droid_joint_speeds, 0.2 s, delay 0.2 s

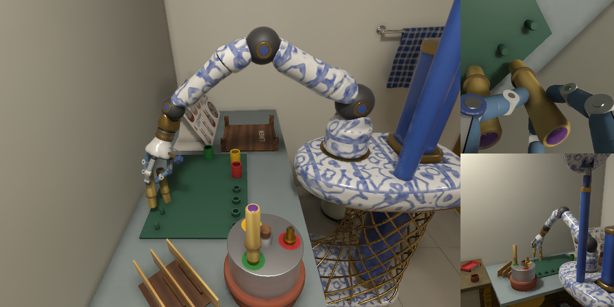R joints -5 52 -4 77 40 33 -51, 719 98 158, 38 31 -87, 82 32 48, 25, tips 0 -19 145, 19 9 146, -19 9 147. Torso joints 569. Camera 396 782 692, 6 -84 -54, -100 -4 -5

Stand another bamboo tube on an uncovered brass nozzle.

[-0.20, -0.54, 0.02, 0.60, -0.14, -0.04, 0.00, 0.93, 0.000, 0.000, 0.000, -0.003, 0.005, 0.001, 0.000, 0.000, 0.000, 0.000]
